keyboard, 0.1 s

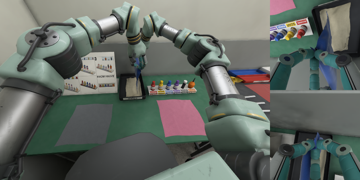R 19 259 668, -27 81 52, 87 43 -23, 2, tips 0 -9 147, 8 6 146, -8 5 147. L 32 262 480, 23 95 20, -91 28 -30, 2, tips 0 8 146, 9 -5 147, -7 -6 146. Base. Head -17 43. Camera 507, 0 69 73, 100 0 0

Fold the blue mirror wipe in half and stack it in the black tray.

R> d3 f3 x2 L> d3 f4 x2
